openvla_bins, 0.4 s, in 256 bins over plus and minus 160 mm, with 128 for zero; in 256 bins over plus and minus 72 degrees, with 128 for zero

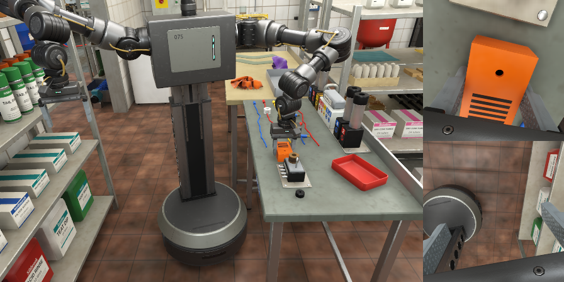R -465 -68 953, 4 86 50, -97 16 -20, 110. L 291 42 1177, 4 86 50, -100 3 3, 58. Base. Camera 660, -4 -86 -50

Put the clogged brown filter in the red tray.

128 128 128 128 128 128 255 128 128 128 128 128 128 171 128 128 128
